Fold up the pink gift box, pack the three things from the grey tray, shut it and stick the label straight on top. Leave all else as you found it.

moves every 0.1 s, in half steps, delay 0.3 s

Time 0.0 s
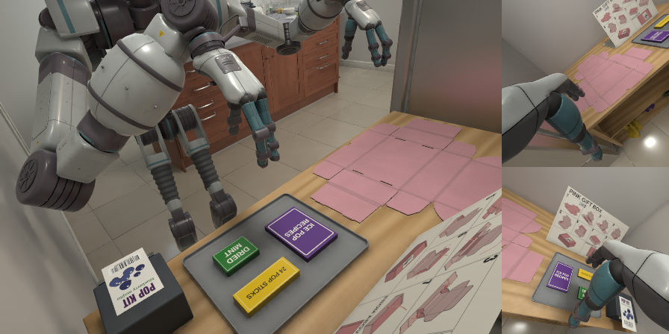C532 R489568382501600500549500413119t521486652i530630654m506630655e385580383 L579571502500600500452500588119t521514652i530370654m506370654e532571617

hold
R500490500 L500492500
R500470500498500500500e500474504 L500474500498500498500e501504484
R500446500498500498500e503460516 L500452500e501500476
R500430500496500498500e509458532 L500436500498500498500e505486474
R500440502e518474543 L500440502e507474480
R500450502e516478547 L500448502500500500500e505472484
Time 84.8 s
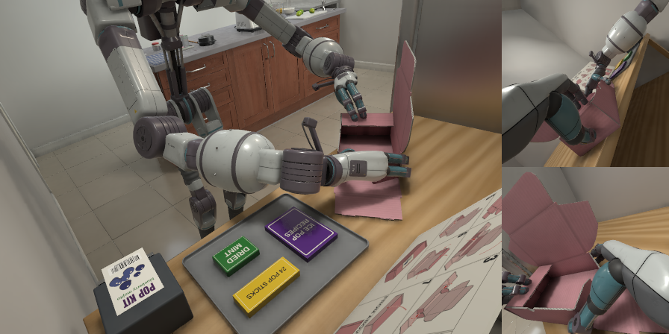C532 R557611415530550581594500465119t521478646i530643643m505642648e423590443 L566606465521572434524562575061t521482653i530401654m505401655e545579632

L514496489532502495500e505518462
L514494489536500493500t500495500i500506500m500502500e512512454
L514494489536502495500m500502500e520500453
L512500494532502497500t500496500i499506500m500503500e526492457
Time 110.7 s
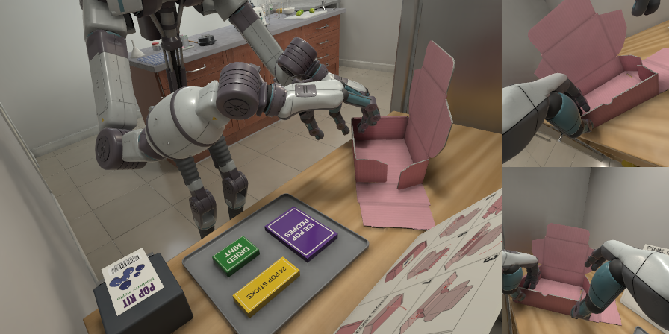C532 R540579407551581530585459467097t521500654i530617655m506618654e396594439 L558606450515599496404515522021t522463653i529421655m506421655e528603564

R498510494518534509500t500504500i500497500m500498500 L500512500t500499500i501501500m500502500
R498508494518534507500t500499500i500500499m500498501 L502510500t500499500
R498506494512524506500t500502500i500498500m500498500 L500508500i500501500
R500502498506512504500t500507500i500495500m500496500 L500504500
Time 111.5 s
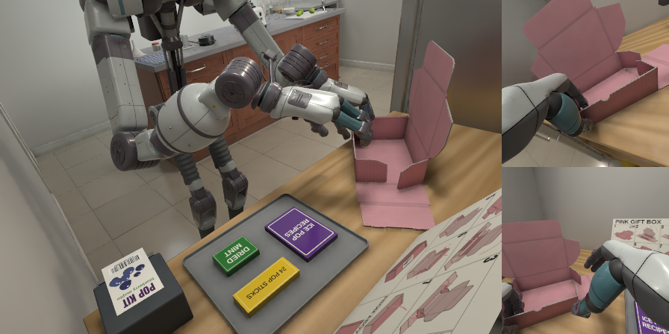C532 R539582404555579528566479428087t521505654i530611655m506614654e400601449 L558609450515599496404516522016t522460653i530424655m506424655e527604565

Lt500495500i500506500m500506500
Lt500495500i500507500m500506500
Lt500495500i500506500m500506500
Lt500495500
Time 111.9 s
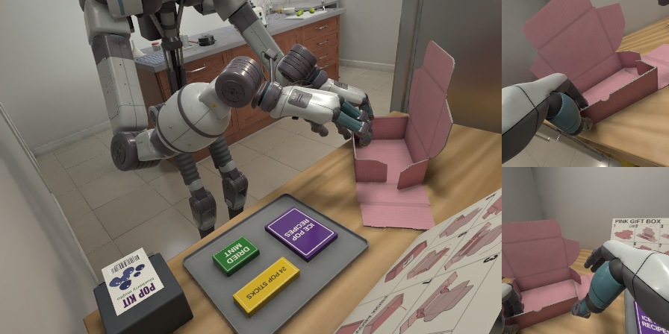C532 R539582404555579528566479428090t521503654i530613655m506613655e400601449 L558609450515599496404516522010t522457653i530427655m506428655e527604565

Lt500494498i500505498m500503498
Lt501484494i500511495m501505496
Lt503475489i499516492m501508495
Lt503474488i499517492m501509495
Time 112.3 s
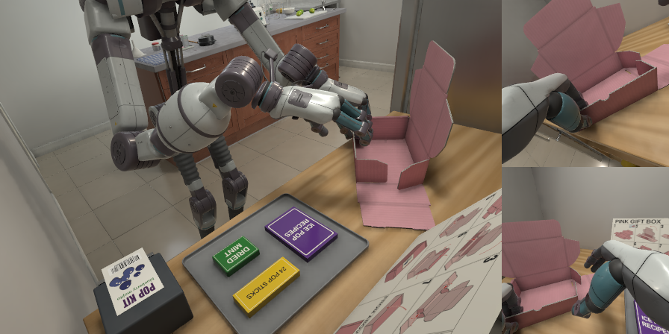C532 R539582404555579528566479428090t521503654i530613655m506613655e400601449 L558609450515599496404516522000t522454654i530433656m505433656e527604565

R500500500 Lt503474489
R500502502500502500500i500499500 L500500502500502500500i500517493
R494506506504508500500t500501500i500498500m500499500 L502500512500510500500
R490508512506516500500t500505500i500495500m500498499 L505500520500518500500e522494543
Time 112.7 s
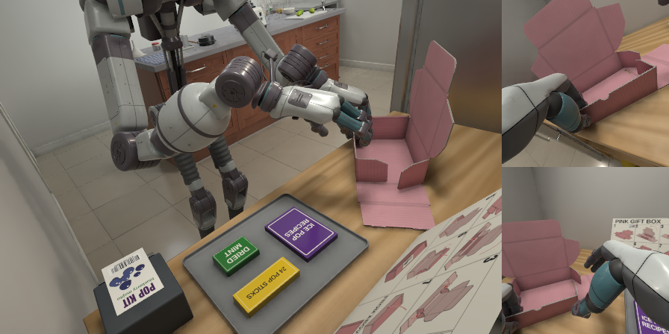C532 R539582404555579528566479428090t521503654i530613655m506613655e400601449 L558609450515599496404516522000t521452653i529435654m506434654e527604565

R487508517508520500500t500501500i500499500m500499500 L507500526500520500500e526490553
R489508516508520500500t500502500i500497500m500498500 L509498528500520500500e524490551
R488508512510520500500t500499499i500501500m500500501 L507498526500520500500
R486512513510520502500m500499500 L507502526500522500500
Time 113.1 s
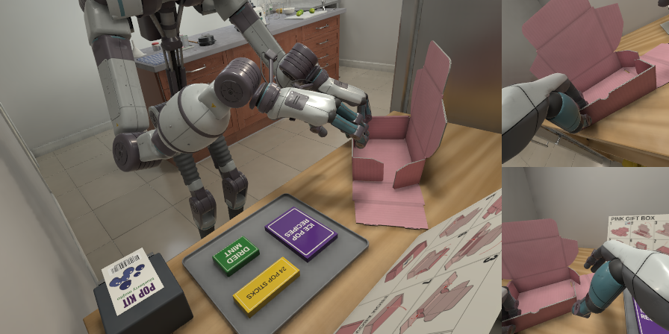C532 R537584405557578526561481423085t521505654i530610655m506612654e400603452 L559610452515599495406516530000t522452653i531435655m506434654e529604569

R487508515510522502500e503518534 L507500524500522500500
R487510515508522502500t500501500i500499500e493512522 L509498526500520502500
R489510514508520500500t500501500i500499500m500499500e491510518 L507500526500520502500
R488510512508520500500m500499500e489508514 L507500526500520500500
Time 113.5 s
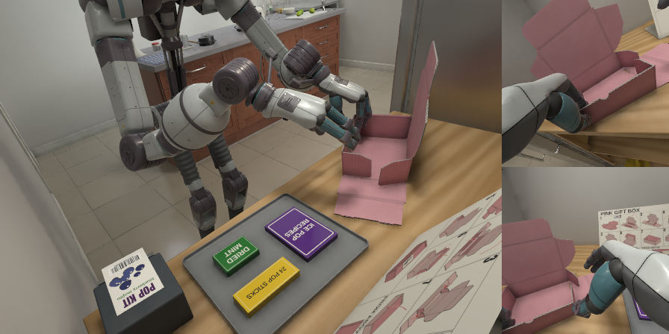C532 R535585408561576523549487414085t521505653i530610655m506611655e400607460 L560609457515599493411516543000t522452653i531435655m506434654e533602580

R486510513510520500500e493510518 L507502524500522500500
R486510513508520502500t500501500i500499500m500499500e492508512 L507500522500522500500
R487510515508520502500m500499500e495508516 L509502522500520502500
R489510514508520500500t500502500m500498500e492506512 L511500520500520502500
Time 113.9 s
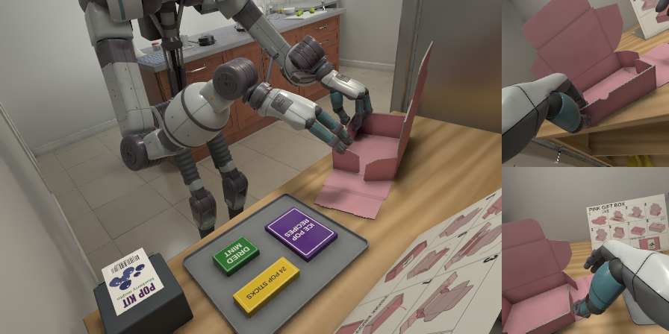C532 R532587411564575518536493407084t522506653i530610655m506610655e399610464 L562609462514599491418516555000t522452653i531435655m506434654e537599590

R489510514510520500500i500499500e497506514 L511500520500520500500
R486510513510520502500i500498500e496504510 L509502520500520500500
R488508512510520500500m500499500e500504512 L509500518500520500500
R488510512508520500500t500502500i500499500e494502502 L511500518500522500500
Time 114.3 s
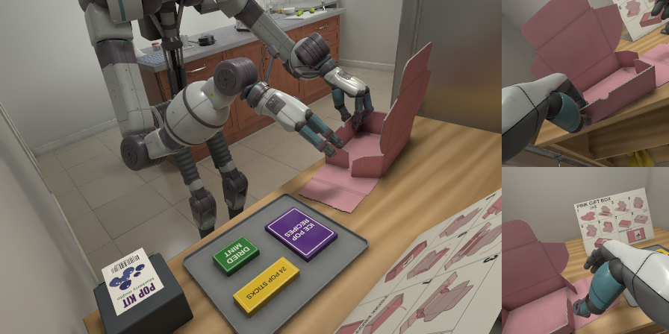C532 R530589413566574514522499402082t522507653i530609655m506609655e397611468 L564609466512599489427516566000t522452653i531435655m506434654e541595600

R487512515508520502500t500501500i500499500m500499500e488500492 L511500520500522502500
R486508513508520502500t500502500i500499500m500498500e487496486 L511500520500520502500
R488508512510520502500e500500502 L509500520500520500500
R488510512510518500500m500499500e509506518 L509502518500518500500t502482494i499513495m500506498
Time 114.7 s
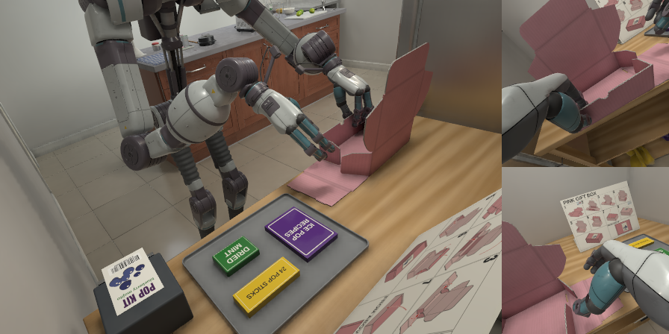C532 R527591415568573509508505400079t522508653i530607655m506608655e396613470 L565609470510599488437516576000t522452653i531434655m506434654e545589608

R492506508506512500500 L506500512500512500500t500495499i499504499m500502500
R498502504 Lt500501500i500499500m500499500
hold
Lt500500499i500499499m500499499
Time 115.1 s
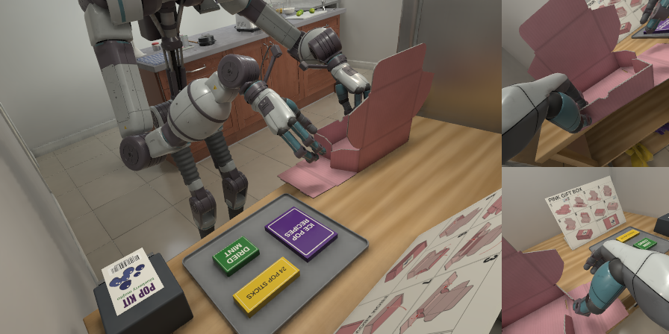C532 R524593418569572505494512401077t522510653i530607655m506606655e395613470 L567609473509599486448516584000t522452653i531434655m506434654e549583616

Lt500500499m500499500
Lt500503500i500497500m500496500
Lt500507500i500490500m500492500
Lt500511500i500487500m500489500
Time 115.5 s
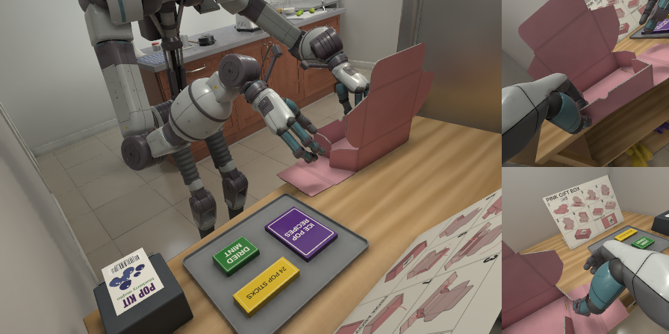C532 R525593418569572504493512401076t522510653i530607655m506606655e396613471 L567609474508599486449516584002t522454653i531432655m506433654e550582617

Lt500507500i499491500
hold
hold
Rt500501500i500499500m500499500 Lt499502500i500498500m500497500
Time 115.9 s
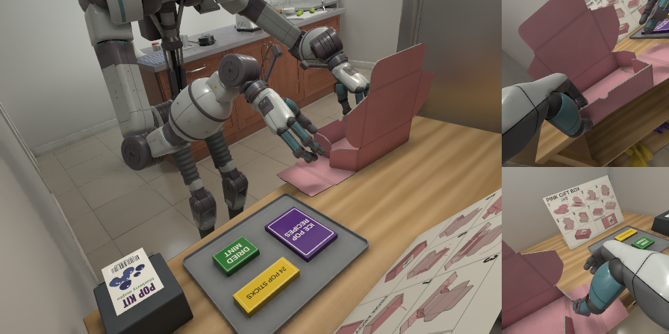C532 R524593418569572504494512401076t522510653i530607655m506606655e396613471 L567609474508599486449516584019t522462653i531422654m506424654e550582617

R504504504504504500500e504498496 L502504496
R510508508506508500500t500502500i500498500m500498500e506496494 L502506494i500498500m500497500
R514512507508510498500t500504500i500498500e508496492 L502508492t500503500i500497500m500497500
R514512507508510498500t500502500i500498500m500498500e508496492 L502508492502500502500
R512514508508510500500t500504500i500498500e508496492 L504510494t500505500i500496500m500496500
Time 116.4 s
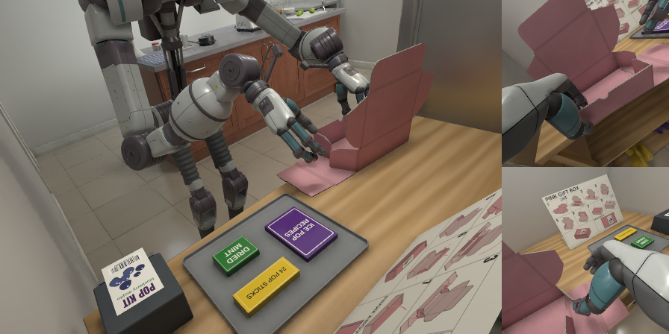C532 R525593418569572504492514401075t522510653i530606655m506606655e396613471 L567610473508599486449516584026t521465653i530419654m506419654e550582617

R512510508508510500500t500507500i500496500m500497499e510494492 L504506492502500502500t500502500i500498500m500498500
R512510510508510498500t500501500i500499500m500499500e510494492 L506508492504500502500t500505500i500495500m500495500
R512512508510510498500t500500501i500498500m500498500e510496492 L504510492t500502500i500498500m500498500
R512512508508510498500t500498500e510496490 L506508492504500502500t500505500i500495500m500495500
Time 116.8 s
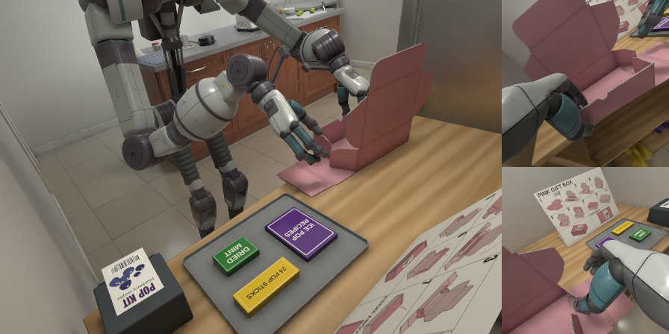C532 R528595420570571503485519403070t522514653i530604655m506604655e398612469 L568611472508599487448515584034t521469653i530415655m506415654e550583615

R514514507508508500500t499500500i500498500m500498500e510494490 L506508492504500502500t500502500i500498500m500498500
R516522507508508500500t500503500m500499500e505492482 L506508492504500502500t500505500i500495500m500495500
R520526505508508498500t500507500i500496500m500498500e503488476 L504506492504500502500t500502500i500499500m500498500
R520536503t501500500i500499500m500499500e501494486 L504508492504500504500t500505500i500496500m500495500
